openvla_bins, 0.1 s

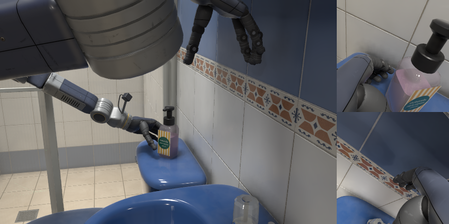R 94 -100 605, 0 96 29, 98 -6 20, 96, tips 15 -12 123, 21 106 124, 4 106 125, -13 107 122, -28 104 102. L -21 105 1171, 65 72 -24, -56 25 -79, 87, tips 15 4 125, 21 -99 126, 4 -97 126, -13 -97 122, -27 -95 107. Camera 1203, 0 -96 -29

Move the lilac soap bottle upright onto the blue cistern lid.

128 128 128 128 128 128 255 128 128 128 128 128 128 128 128 128 128 128 128 128 128 128 118 121 133 128 128 128 237 128 127 128 128 128 128 128 128 128 128 128 128 128 128 128
